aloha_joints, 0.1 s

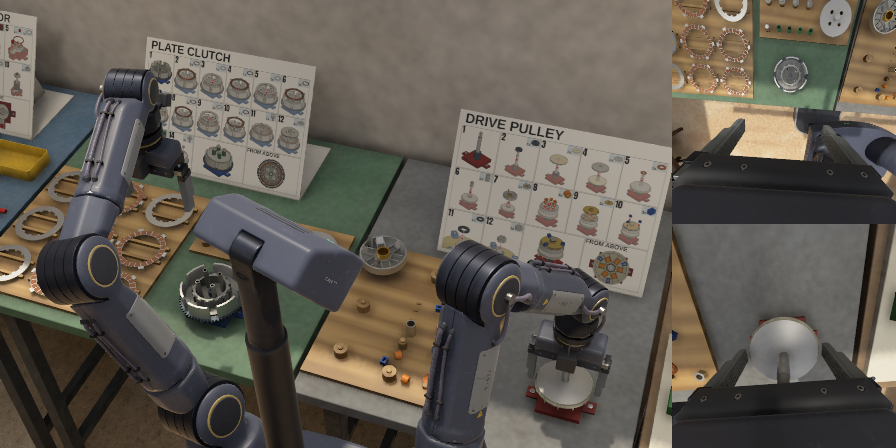R joints -39 28 -68 111 10 49 -30, 389 -328 65, 0 0 -100, 0 -100 0, 106. L joints -15 -5 -21 75 -23 107 -13, 323 391 357, 0 0 -100, 0 -100 0, 110. Torso joints 476. Base. Camera -654 -397 1432, 65 30 -70, 37 -93 -6
[-0.263, -0.091, -0.360, 1.304, -0.399, 1.865, -0.224, 1.00, -0.689, 0.485, -1.192, 1.941, 0.178, 0.858, -0.529, 0.97, 0.476, 0.000, 0.000, 0.000]

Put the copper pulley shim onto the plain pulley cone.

[-0.263, -0.091, -0.359, 1.303, -0.399, 1.867, -0.224, 1.00, -0.707, 0.481, -1.208, 1.937, 0.176, 0.870, -0.527, 0.97, 0.475, 0.000, 0.000, 0.000]
